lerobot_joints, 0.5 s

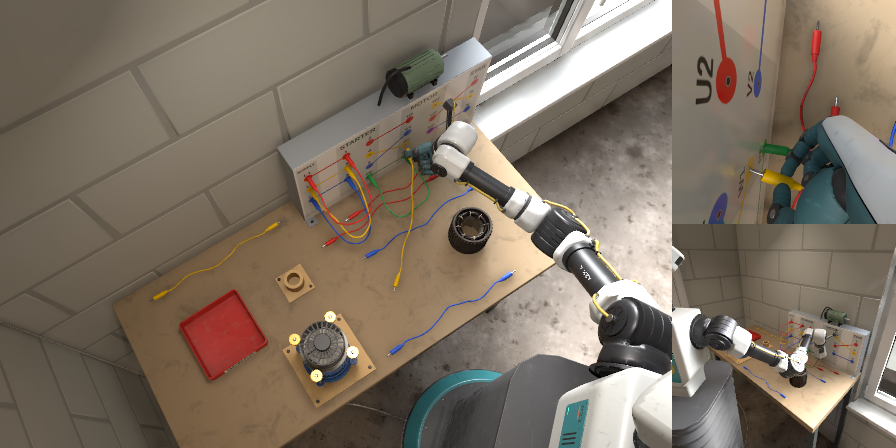R joints 23 46 72 42 -75 145, 523 -591 91, 83 17 -53, -45 -37 -82, 1, tips 18 35 106, 19 56 108, 7 45 62, -10 44 55, -22 42 51. Torso joints 422. Base. Camera 386 161 1418, 18 -35 -92, -94 -35 -5
{"j1.pos": 22.5, "j2.pos": 45.8, "j3.pos": 71.9, "j4.pos": 42.3, "j5.pos": -75.3, "j6.pos": 144.5, "grip.pos": 1, "thumb_x.pos": 17.7, "thumb_y.pos": 34.7, "thumb_z.pos": 106.3, "index_x.pos": 18.6, "index_y.pos": 56.2, "index_z.pos": 107.6, "middle_x.pos": 6.6, "middle_y.pos": 45.0, "middle_z.pos": 62.4, "ring_x.pos": -9.8, "ring_y.pos": 43.5, "ring_z.pos": 55.5, "little_x.pos": -22.0, "little_y.pos": 42.3, "little_z.pos": 50.5, "t1.pos": 422.3, "forward.pos": 0.0, "left.pos": 0.0, "turn_left.pos": 0.0}

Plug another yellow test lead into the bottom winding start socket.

{"j1.pos": 22.7, "j2.pos": 46.7, "j3.pos": 71.4, "j4.pos": 43.1, "j5.pos": -75.3, "j6.pos": 143.9, "grip.pos": 0, "thumb_x.pos": 18.7, "thumb_y.pos": 41.3, "thumb_z.pos": 103.2, "index_x.pos": 20.1, "index_y.pos": 49.7, "index_z.pos": 103.6, "middle_x.pos": 6.6, "middle_y.pos": 45.0, "middle_z.pos": 62.3, "ring_x.pos": -9.9, "ring_y.pos": 43.7, "ring_z.pos": 55.3, "little_x.pos": -21.7, "little_y.pos": 42.4, "little_z.pos": 50.6, "t1.pos": 422.3, "forward.pos": 0.0, "left.pos": -0.1, "turn_left.pos": 0.0}
